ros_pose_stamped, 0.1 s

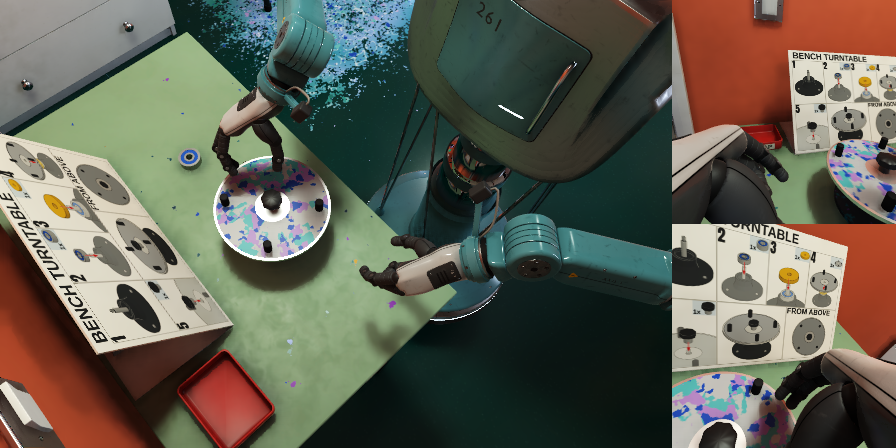R 440 -195 147, 14 33 -93, 70 -70 -14, 57, tips 15 11 124, 24 82 125, 6 83 125. L 397 61 148, 2 -71 -71, -100 -3 0, 36, tips 15 -11 124, 16 -80 125, 6 -44 74. Base. Camera 666 201 899, -31 -28 -91, -73 68 4
right_pose: {position: {x: 0.4400, y: -0.1952, z: 0.1469}, orientation: {x: -0.912, y: -0.367, z: -0.131, w: 0.131}}
right_gripper: {position: 0.0571}
right_thumb: {thumb_x: 0.0152, thumb_y: 0.0105, thumb_z: 0.1245}
right_index: {index_x: 0.0240, index_y: 0.0819, index_z: 0.1253}
right_middle: {middle_x: 0.0062, middle_y: 0.0833, middle_z: 0.1254}
left_pose: {position: {x: 0.3972, y: 0.0606, z: 0.1479}, orientation: {x: 0.663, y: -0.644, z: 0.275, w: 0.265}}
left_gripper: {position: 0.0359}
left_thumb: {thumb_x: 0.0153, thumb_y: -0.0111, thumb_z: 0.1244}
left_index: {index_x: 0.0156, index_y: -0.0803, index_z: 0.1252}
left_middle: {middle_x: 0.0062, middle_y: -0.0437, middle_z: 0.0743}
base: {forward: 0.0000, left: 0.0000, turn_left: 0.000}

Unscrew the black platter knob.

right_pose: {position: {x: 0.4429, y: -0.1798, z: 0.1455}, orientation: {x: -0.935, y: -0.327, z: -0.083, w: 0.106}}
right_gripper: {position: 0.0524}
right_thumb: {thumb_x: 0.0152, thumb_y: 0.0117, thumb_z: 0.1244}
right_index: {index_x: 0.0240, index_y: 0.0795, index_z: 0.1254}
right_middle: {middle_x: 0.0062, middle_y: 0.0808, middle_z: 0.1254}
left_pose: {position: {x: 0.3972, y: 0.0609, z: 0.1483}, orientation: {x: 0.663, y: -0.644, z: 0.276, w: 0.265}}
left_gripper: {position: 0.0221}
left_thumb: {thumb_x: 0.0153, thumb_y: -0.0211, thumb_z: 0.1244}
left_index: {index_x: 0.0156, index_y: -0.0718, index_z: 0.1252}
left_middle: {middle_x: 0.0057, middle_y: -0.0433, middle_z: 0.0748}
base: {forward: -0.0002, left: 0.0000, turn_left: 0.000}
